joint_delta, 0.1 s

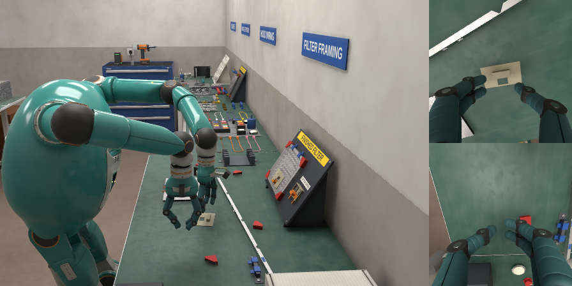R joints 93 93 -94 119 -85 68 -136, 384 -353 115, 0 0 -100, 100 1 0, 13, tips 0 -15 146, 12 14 146, -12 15 146. L joints 108 9 -100 63 -72 68 -41, 458 -123 59, -1 0 -100, -38 -93 0, 48, tips 0 33 146, 12 -32 147, -12 -32 146. Torso joints 472. Base. Camera 410 -1377 676, 6 95 -30, 100 -6 0

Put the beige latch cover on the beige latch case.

R500500500500500500500501t500500500i500500500m500500500 L484479498457498501478501t500500500i500500500m500500500 B500500500
